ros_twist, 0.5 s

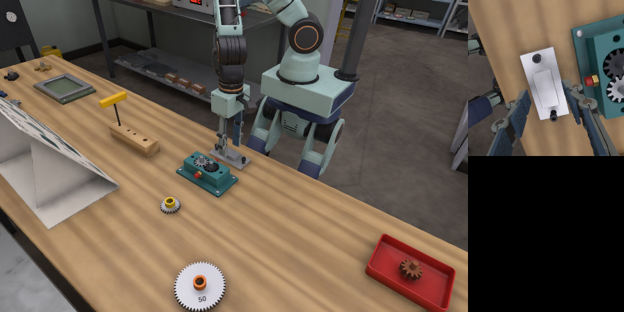R 397 -6 54, -1 0 -100, 100 2 -1, 52. Base. Camera 964 439 596, -62 -47 -63, -62 78 3

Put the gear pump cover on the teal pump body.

twist: {linear: {x: 0.000, y: 0.000, z: -0.034}, angular: {x: 0.00, y: 0.00, z: 0.00}}
gripper: {position: 0.052}
cmd_vel: {linear: {x: 0.000, y: 0.000}, angular: {z: 0.000}}
